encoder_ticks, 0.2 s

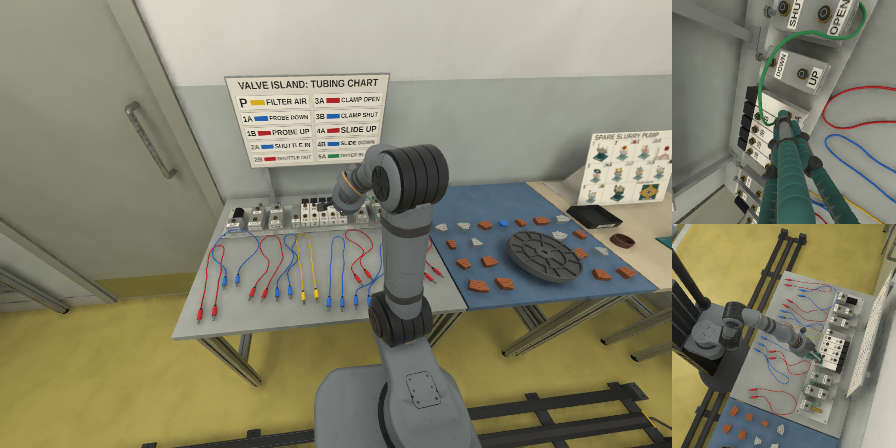R joints -5 -8 10 122 -31 16 62, 667 80 81, 59 2 -80, -39 -87 -31, 14. Torso joints 593. Base. Head -5 44. Camera 22 162 631, 72 -6 -69, -9 -100 0
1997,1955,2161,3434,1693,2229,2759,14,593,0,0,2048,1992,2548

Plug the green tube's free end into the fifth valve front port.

1986,1972,2176,3442,1683,2209,2777,0,593,0,0,2048,1992,2548
